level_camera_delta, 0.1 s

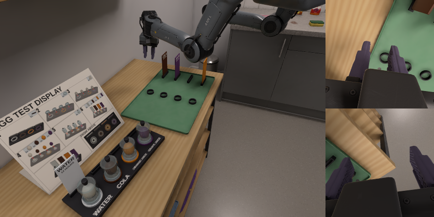R 254 528 1273, 0 100 0, 81 0 58, 94. L -99 496 1090, -10 99 13, 97 13 -21, 31. Base. Camera 680, -3 63 78, 100 4 0

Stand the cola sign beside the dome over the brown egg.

R500500500 L538503542489514493501 B500500500
